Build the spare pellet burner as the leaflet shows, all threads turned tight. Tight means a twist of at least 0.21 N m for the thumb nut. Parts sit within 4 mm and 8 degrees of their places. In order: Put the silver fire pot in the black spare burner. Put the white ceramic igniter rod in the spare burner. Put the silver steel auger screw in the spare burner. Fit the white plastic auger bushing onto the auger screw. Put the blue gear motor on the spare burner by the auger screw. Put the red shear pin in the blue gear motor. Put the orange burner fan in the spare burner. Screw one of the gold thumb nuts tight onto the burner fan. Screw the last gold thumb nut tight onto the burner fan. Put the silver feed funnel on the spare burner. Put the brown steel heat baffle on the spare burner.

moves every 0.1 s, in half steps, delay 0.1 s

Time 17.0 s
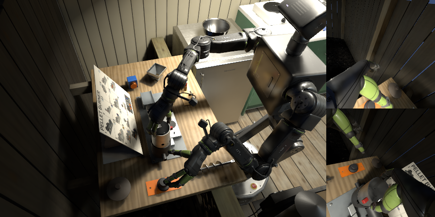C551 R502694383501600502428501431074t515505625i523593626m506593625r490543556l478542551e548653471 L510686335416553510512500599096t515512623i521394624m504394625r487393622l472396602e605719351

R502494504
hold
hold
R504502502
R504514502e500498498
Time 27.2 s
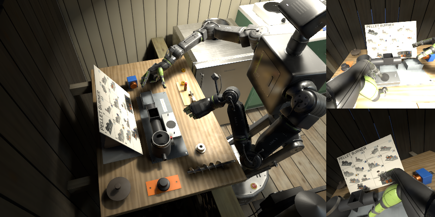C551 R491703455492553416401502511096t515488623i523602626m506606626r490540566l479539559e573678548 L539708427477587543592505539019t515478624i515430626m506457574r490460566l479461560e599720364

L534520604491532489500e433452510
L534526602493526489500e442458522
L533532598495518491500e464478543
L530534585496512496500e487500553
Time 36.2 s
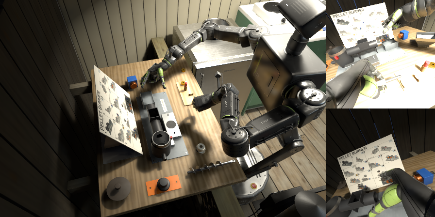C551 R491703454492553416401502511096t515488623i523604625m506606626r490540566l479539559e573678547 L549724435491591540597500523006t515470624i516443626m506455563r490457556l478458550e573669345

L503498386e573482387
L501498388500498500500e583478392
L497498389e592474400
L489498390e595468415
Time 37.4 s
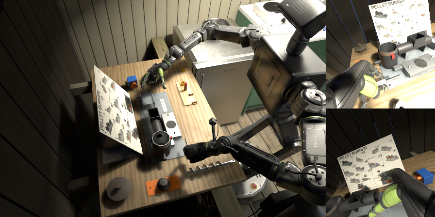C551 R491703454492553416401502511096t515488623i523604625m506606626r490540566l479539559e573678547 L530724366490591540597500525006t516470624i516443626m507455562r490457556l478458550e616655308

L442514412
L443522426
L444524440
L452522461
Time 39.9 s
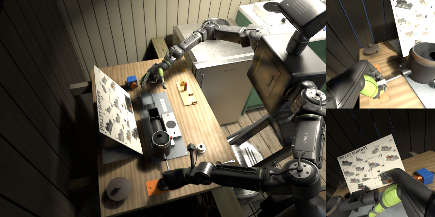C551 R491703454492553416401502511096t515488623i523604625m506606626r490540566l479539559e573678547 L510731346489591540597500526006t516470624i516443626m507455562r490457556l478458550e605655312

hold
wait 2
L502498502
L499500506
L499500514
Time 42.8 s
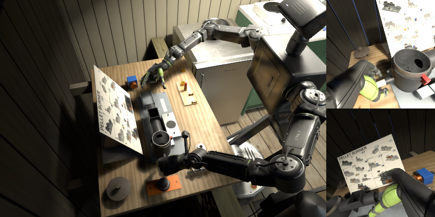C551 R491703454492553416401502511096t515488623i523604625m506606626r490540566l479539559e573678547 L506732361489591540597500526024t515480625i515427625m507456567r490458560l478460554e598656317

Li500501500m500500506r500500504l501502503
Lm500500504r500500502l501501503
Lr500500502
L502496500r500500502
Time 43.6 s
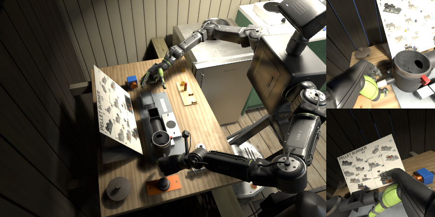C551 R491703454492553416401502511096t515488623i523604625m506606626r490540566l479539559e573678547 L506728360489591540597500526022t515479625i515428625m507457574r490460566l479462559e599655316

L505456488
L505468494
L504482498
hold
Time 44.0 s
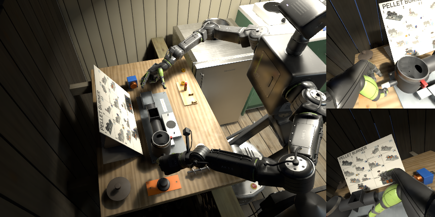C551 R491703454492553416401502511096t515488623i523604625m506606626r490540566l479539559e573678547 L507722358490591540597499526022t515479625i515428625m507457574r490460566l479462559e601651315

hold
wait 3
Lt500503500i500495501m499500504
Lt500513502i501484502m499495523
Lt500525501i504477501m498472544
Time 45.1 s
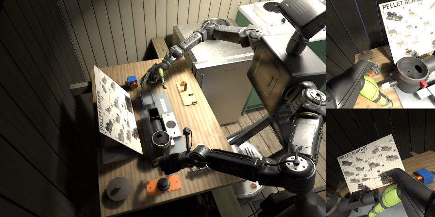C551 R491703454492553416401502511096t515488623i523604625m506606626r490540566l479539559e573678547 L507722358490591540597499526096t515511623i522395625m505403626r490460566l479462559e601651315

hold
Lt500495501i500505501m501506499
L508498501500506502500t500484501i500512500m501511499
L514498499498512504500t500484501i500510500m500511499
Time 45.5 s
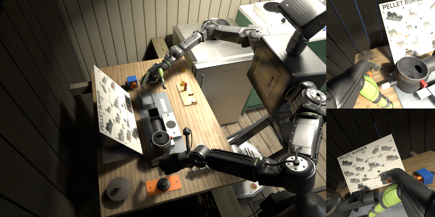C551 R491703454492553416401502511096t515488623i523604625m506606626r490540566l479539559e573678547 L507722358490591540597500523082t515502624i523405627m507404625r490460566l479462559e601651314

L526498499493524505500t500487500i500506499m500512500
L536496500489534505500t500488500i500508499m500513500
L544496498487542507500t500488500i500511500m500512500
L550496499487550509500t500494500i500511500m500510500
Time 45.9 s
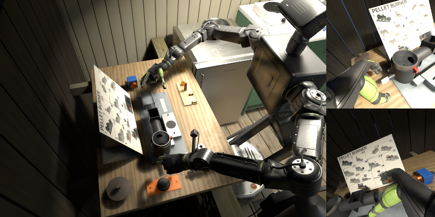C551 R491703454492553416401502511096t515488623i523604625m506606626r490540566l479539559e573678547 L514722358496593536600504502058t515489624i523414625m506417625r490460566l479462559e606652312

L552496499487552509500t500496500i500505500m500505500
L554496499485552509500t500498500i500505500m500503500
L554496499485554511500i500501500l500499500
L552498501485554509500t501492499i500504499m500504499r500500498l500499499
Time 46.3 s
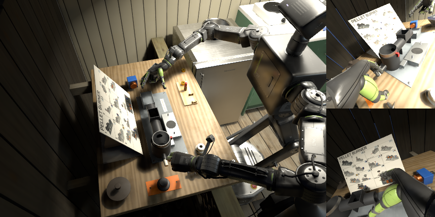C551 R491703454492553416401502511096t515488623i523604625m506606626r490540566l479539559e573678547 L525722357502597526593508463048t515485624i523421626m506422625r490460566l479461559e614656308

L552498501485554509500t500498500i500502500m500501500r499500500l500499500e517508494
L554498499485552509500t500493499i500505499m500504499r500500498l500500499e519502494
L554498499487552509500t500503501i500500501m500499501r500500501l500500501e515502495
L554498499487552509500t500503500i500499500
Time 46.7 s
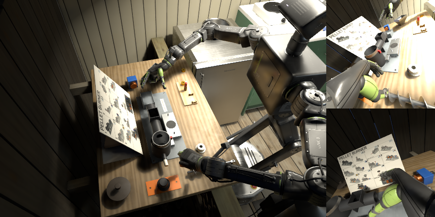C551 R491703454492553416401502511096t515488623i523604625m506606626r490540566l479539559e573678547 L537722357504599515571507430039t515479624i523425625m506425624r490460565l478461558e619657307

L554498501485554509500
L552498499485552509500m500499500
L548498501487546507500
L542498500489540507500
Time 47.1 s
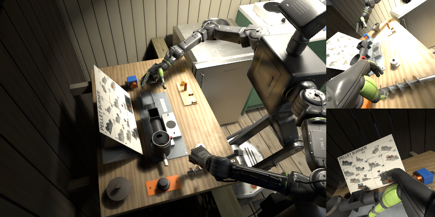C551 R491703454492553416401502511096t515488623i523604625m506606626r490540566l479539559e573678547 L547722356501600503540502408045t515483624i523423625m506423625r490460566l478461559e622657306

L532498499491528505500
L520498500496518502500
L510498501498508500500
hold
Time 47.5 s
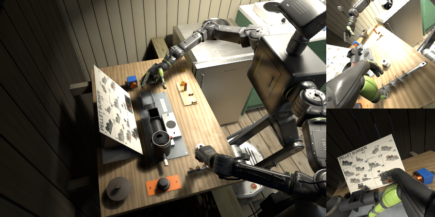C551 R491703454492553416401502511096t515488623i523604625m506606626r490540566l479539559e573678547 L552722356499600499526499403046t515484624i523423625m506423625r490460566l478461559e623657306

hold
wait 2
L502508502
L502522504
L500542504
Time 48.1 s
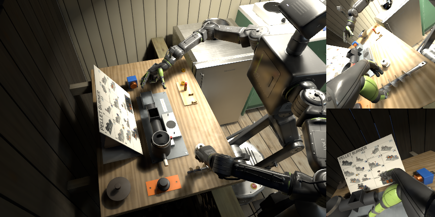C551 R491703454492553416401502511096t515488623i523604625m506606626r490540566l479539559e573678547 L552723356499600499526499403046t515484624i523423625m506423625r490460566l478461559e623658306

L500556504e479512506
L502556502e479508506
L502544502e485508505
L502528500498500500500e492512503
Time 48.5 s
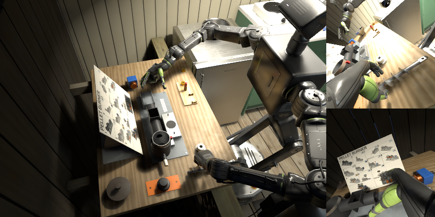C551 R491703454492554416401502511096t515488623i523604625m506606626r490540566l479539559e573678547 L551735357500600499526499403046t515484624i523423625m506423625r490460566l478461559e620660307

L502516500e496508502
hold
hold
hold
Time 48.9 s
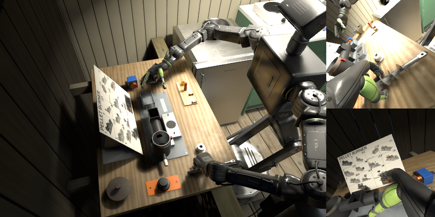C551 R491703454492553416401502511096t515488623i523604625m506606626r490540566l479539559e573678547 L551738357500600498526498403046t515484624i523423625m506423625r490460566l478461559e619661307

Lt500495500i500504500m500505500
hold
Li500504500m500505500
Lt500496500i500504500m500505500
Li500504500m500505500
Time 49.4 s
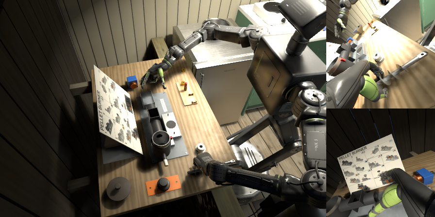C551 R491703454492554416401502511096t515488623i523604625m506606626r490540566l479539559e573678547 L551738357500600498526498403035t515479624i523428625m506429625r490460566l478461559e619661307

Lt500497500i500504500m500505500
Lt500497500i500504500m500505500
Lt500496500i500504500m500505500
Li500504500m500505500
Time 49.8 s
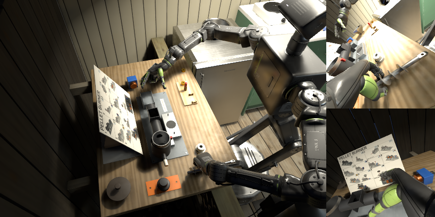C551 R491703454492553416401502511096t515488623i523604625m506606626r490540566l479539559e573678547 L551738357500600498526498403027t515475624i523432625m506434625r490460566l478461559e619661307

Lt500496500i500504500m500505500
Lt500496500i500504500m500505500
Lt500496500i500504500m500506500
Lt500496500i500504500m500506500
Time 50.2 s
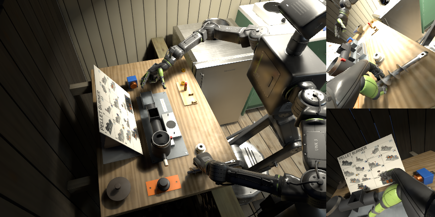C551 R491703454492553416401502511096t515488623i523604625m506606626r490540566l479539559e573678547 L551738357500600498526498403017t515471624i523437625m506440626r490460566l478461559e619661307

Lt500496500i500504500m500506499
Lt499501500i500505500m500506499
Li500505500m500501499
Li500505500
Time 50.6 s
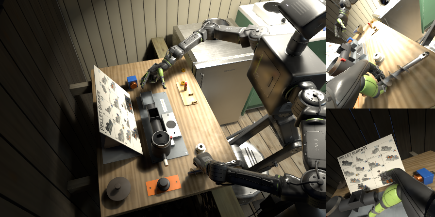C551 R491703454492553416401502511096t515488623i523604625m506606626r490540566l479539559e573678547 L551738357500600498526498403012t515471625i524441626m506445626r490460566l478461559e619661307

Li500506500
Lt500499500i500506500
Lt501493498i499503498m500502499
Lt502483495i498506496m500506497r500500497l501500498
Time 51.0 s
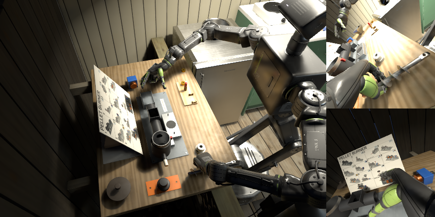C551 R491703454492553416401502511096t515488623i523604625m506606626r490540566l479539559e573678547 L551738357500600498526498403012t515472625i524446627m506445625r490460566l478461559e619661307

Lt503475492i497510495m499510496
Lt502475492m499511495r500500497l501500497
Lt502477492i497511496r500500497
L502494502i497512495m500511495r500500497l501500498
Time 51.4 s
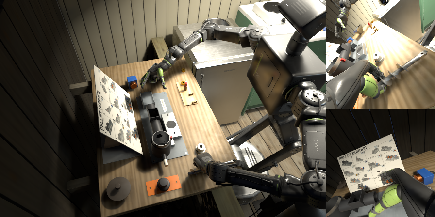C551 R491703454492554416401502511096t515488623i523604625m506606626r490540566l479539559e573678547 L551738356500600498526498403004t516466624i523446625m506448624r490460563l479461557e619661307

L502486502i497513494m500509495r500500497l500500498
L502474504500498500500t500479492r500500497l500500498
L501460510500492502500
L499450526500482502500t499479492i498511495m499508496r500499497l500499498
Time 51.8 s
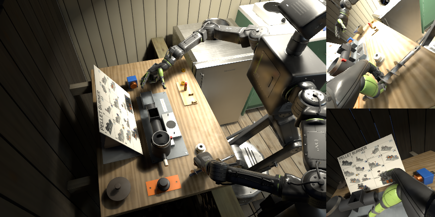C551 R491703454492554416401502511096t515488623i523604625m506606626r490540566l479539559e573678547 L551735357500600498527498404003t517466624i523447625m507448624r490460560l479460554e620660306

L496448546500468504500
L494458560499458506500
L494472564501456506500t499479492r500499499l500499498
L494484566501458506500
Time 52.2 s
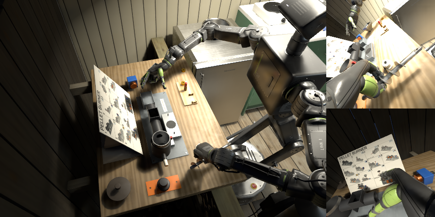C551 R491703454492554416401502511096t515488623i523604625m506606626r490540566l479539559e573678547 L550727366496600497550499413003t516466624i523447624m506448624r490459557l479459553e621657306

L495490568502460504500
Re498500498 L495492568502460504500i498510496r499499499e458516514
L493496568501458506500e452536521
L491498575501452506500e435544530
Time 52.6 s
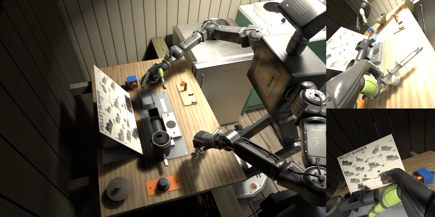C551 R491703454492554416401502511096t515488623i523604625m506606626r490540566l479539559e573678547 L548726382493600495575502434003t516466624i524447625m506448624r490458556l478459551e613660309

L490496583501448508500
L487496589499444510500
L487502591501442510500
L488518585501444508500
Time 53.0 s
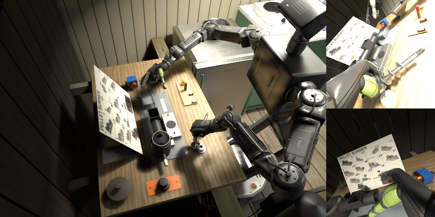C551 R491703454492554416401502511096t515488623i523604625m506606626r490540566l479539559e573678547 L545726398489599491593507464003t516466624i524447625m506448624r490458556l478459551e592672323

L491532573501448508500
L495534552499460506500e447552589
L499526530500474504500e470532557
L501514512500486502500e487516527
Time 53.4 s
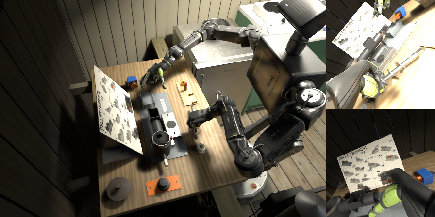C551 R491703455492553416401502511096t515488623i523604625m506606626r490540566l479539559e573678547 L542733412487598487599512496003t516466624i524447625m506448624r490458556l478459551e580683341

Le497506508
L502496498502500500500
hold
hold
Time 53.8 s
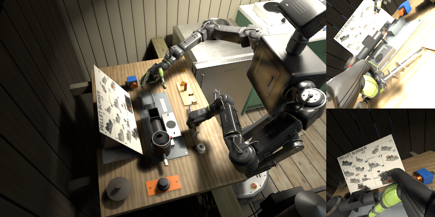C551 R491703455492553416401502511096t515488623i523604625m506606626r490540566l479539559e573678547 L542734413487598487599513500003t516466624i524447625m506448624r490458556l478459551e579684342

hold
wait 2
L502496496
hold
hold
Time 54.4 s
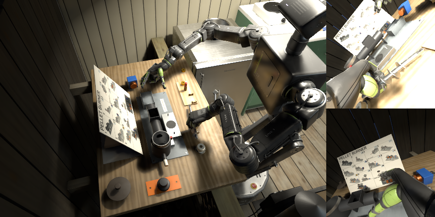C551 R491703455492553416401502511096t515488623i523604625m506606626r490540566l479539559e573678547 L542734413487598487599513500003t516466624i524447625m506448624r490458556l478459551e580684342

L502496498
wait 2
L502500498503502506500
L504504496507502513500
L507508495509504513500
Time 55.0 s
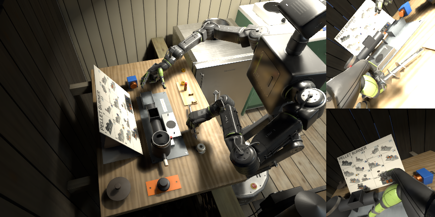C551 R491703455492553416401502511096t515488623i523604625m506606626r490540566l479539559e573678547 L542735413483598489598517499003t516466624i524447625m506448624r490458556l478459551e581685341

L505508494509504513500
L504508496507504511500
L504508498507502509500
L502506498
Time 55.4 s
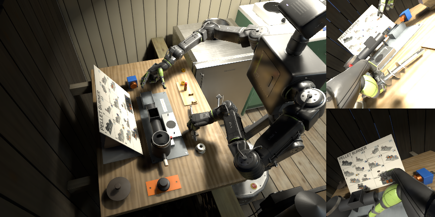C551 R491703455492553416401502511096t515488623i523604625m506606626r490540566l479539559e573678547 L542738412475597495597525498003t515466624i524448625m506448624r490458556l478459551e585688338

L504504498t499480492i497509496m499509495r500499500
L502500498
L502498500
hold
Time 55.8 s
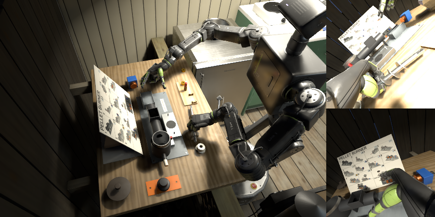C551 R491703455492553416401502511096t515488623i523604625m506606626r490540566l479539559e573678547 L542739413474596495597526498003t515466623i524448624m506448624r490457556l478459551e585689337

hold
Rt500508502i500496501m500495500 L502496498t500484494i498507497m499507496
Rt500515502i500488501m500488500 Lt500494498i499503499m500503499
Lt500501500i500499500m500499500
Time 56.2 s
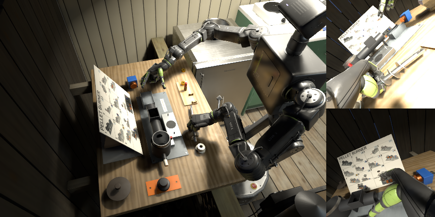C551 R491703455492553416401502511090t515494624i523598627m506601626r490540566l479539559e573678547 L542739413474597495597526498003t515466624i524448624m506448624r490457556l478459551e585689338

Rt500509500m500489500 Lt500503500i500497500m500497500
Ri501494499m500489500 L502494498t500505500i500496500m500495500
Ri501491499m500488499 Lt500516500i501484500m500483500r500501504l501502502
Rt500502498i500491500m500488500 L502494498t500522500i500476500m500475500l501502505
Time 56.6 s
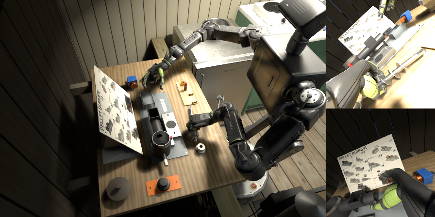C551 R491703455492553416401502511067t515504625i524587626m506586625r490540566l479539559e573678547 L542738412474596496597526498017t515473624i524441625m506441624r490458557l478459551e585688337

Rt500509500i500490500m500495500 Lt500514500i499479500m500478500r500503504l500501504
Rt500512500i500495500m500495500 L504496498i499490500m500490501r500501505l500501503
Ri500496500 Li499499501m500499501r500501505l500500502e494492503
Rt500507499i499496499m500493499r500500499 L502496498t500501501
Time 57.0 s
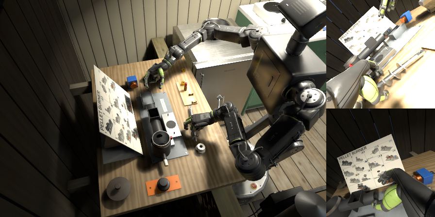C551 R491703455492553416401502511049t515514625i524578626m506579625r490540566l479539559e573678547 L542738412474597496597526498050t515486624i524421625m506421625r490460563l478461556e585687337

Rt500502500i500499500m500499500r500501500 Lt500499501l501500502
Rt500508499i500495499m500496499r500501499l500500499 L502490500t500498501r500500501
Rt500499500i500501500m500502500r500500501l500500501 L502480500t500497500r500500501l500500502
Ri500501500 L502464498l500500502
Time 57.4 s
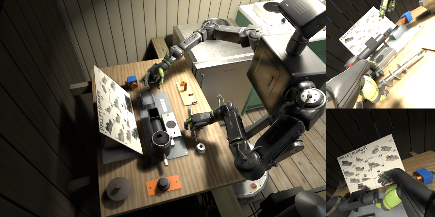C551 R491703455492553416401502511041t515519624i523575625m506576625r490540566l479539560e573678547 L542735413474597496597526498047t515484625i523423626m506422625r490460566l478461558e584686337

Rl500500501 L500450496
L497436492502500500500
L493424487506498501500e496458482
L488410477510496501500e503448474
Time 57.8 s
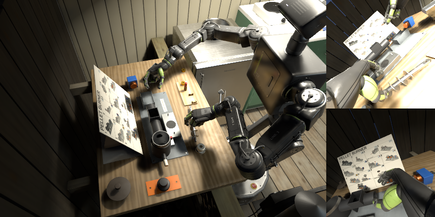C551 R491703455492553416401502511045t515516624i524577625m506577625r490540566l479539560e573678547 L541723411474597498597526499046t515484624i523423626m506422625r490460566l478461559e583680335

L481400470514494499500e512446463
L477396464516492500500e520448458
R504498496 L477394464518492500500e522444462
R511500491506500501500 L477392464518494500500
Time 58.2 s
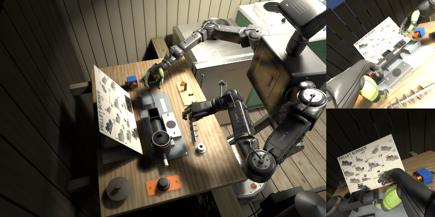C551 R491703455492553416401502511046t515516624i524577625m506577625r490540566l479539560e573678547 L537701405474596508596525507046t515484624i523423626m506422625r490460566l478461559e587668327

R522504482514498499500 L477392464516494500500
R542508466524496498500 L475392463516492500500
R557516449534494499500 L476396461518492500500
R572520437544494498500e463496464 L470408453522490500500e533468473
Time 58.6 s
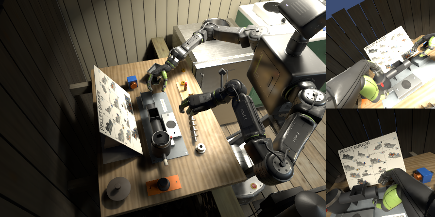C551 R499706449494567426400501509046t515516624i524577625m506577625r490540566l479539560e571679545 L531678398474595519596524515046t515484624i523423626m506422625r490460566l478461560e592659321

R581522430551492497500 L463422442528488501500e539478470
R586518426555492497500 L453442427536486500500
R586516424557492497500 L442460414542484498500
R586514424557492497500 L437472405544480498500
